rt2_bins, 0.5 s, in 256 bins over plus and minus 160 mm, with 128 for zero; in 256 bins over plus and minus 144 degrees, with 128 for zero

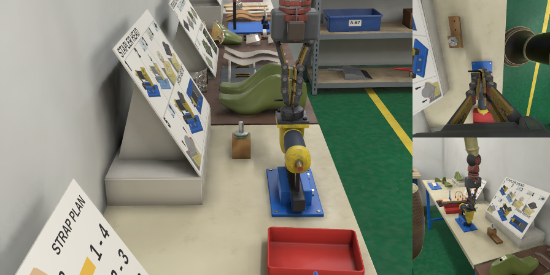R 496 61 984, 1 0 -100, -100 -2 -1, 4. Base. Camera 583 1171 1355, 8 -92 -39, -100 -7 -3

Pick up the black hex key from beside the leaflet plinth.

0 128 128 128 128 128 128 218 128 128 128
